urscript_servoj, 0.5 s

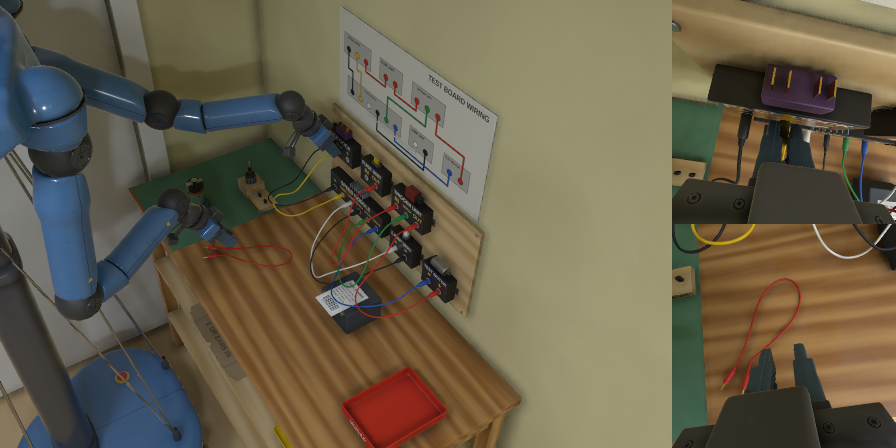R joints -27 -17 120 -16 -71 27, 430 -106 142, 58 0 -82, 0 -100 0, 22. L joints -28 56 41 -16 -66 31, 770 -85 284, 55 -1 -83, 0 -100 1, 10. Torso joints 784. Base. Camera -56 -1390 1437, 40 62 -68, 84 -54 0
servoj([-0.4650, -0.2986, 2.0917, -0.2787, -1.2430, 0.4770]) # right
rq_move(194) # right
servoj([-0.4862, 0.9696, 0.7070, -0.2813, -1.1561, 0.5352]) # left
rq_move(227) # left
set_torso([0.784])
set_base([0.000, 0.000, 0.0000])

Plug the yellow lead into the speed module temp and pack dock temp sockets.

servoj([-0.4645, -0.2977, 2.0905, -0.2782, -1.2429, 0.4764]) # right
servoj([-0.4867, 0.9689, 0.7084, -0.2803, -1.1582, 0.5351]) # left
rq_move(194) # left
set_base([0.000, 0.000, -0.0001])
